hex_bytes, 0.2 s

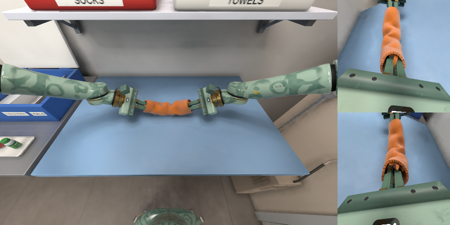R 80 381 348, -83 54 14, -15 -46 87, 6. L -86 380 347, 83 54 16, -14 47 -87, 5. Base. Head 0 50. Camera 1230, 0 77 64, 100 0 0

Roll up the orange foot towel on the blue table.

76486285F85C7947FDF2F76379F8567AF78C7FEFFF800800800800800
